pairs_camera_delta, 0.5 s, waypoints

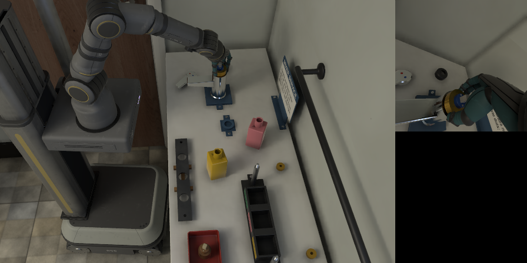R 80 -224 1252, -1 61 79, 60 -63 49, 41, tips 11 11 104, 18 65 105, 3 64 106. Base. Camera 1007, 0 -60 -80

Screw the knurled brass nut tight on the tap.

position x=-2 y=+1 z=+0 rotation rx=+0.3 ry=+26.6 rz=+35.0 grip=-15 thumb thumb_x=+3 thumb_y=+21 thumb_z=-4 index index_x=-1 index_y=-13 index_z=-3 middle middle_x=+1 middle_y=-9 middle_z=-2 | base forward=+0 left=+0 turn_left=+0.0
